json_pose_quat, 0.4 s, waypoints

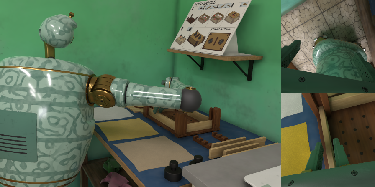R 526 -376 884, 47 40 -79, 64 -77 0, 22. L 325 165 638, 0 0 -100, 0 -100 0, 110. Base. Camera -833 -596 1307, 95 22 -23, 23 -97 2
{"right": {"position": [0.526, -0.376, 0.884], "rotation": [0.113, -0.889, -0.323, -0.304], "gripper": 0.022}, "left": {"position": [0.325, 0.165, 0.638], "rotation": [0.001, -1.000, 0.000, 0.001], "gripper": 0.110}, "base": [0.000, 0.000, 0.000]}

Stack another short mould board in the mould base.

{"right": {"position": [0.504, -0.417, 0.930], "rotation": [0.083, -0.921, -0.242, -0.292]}}
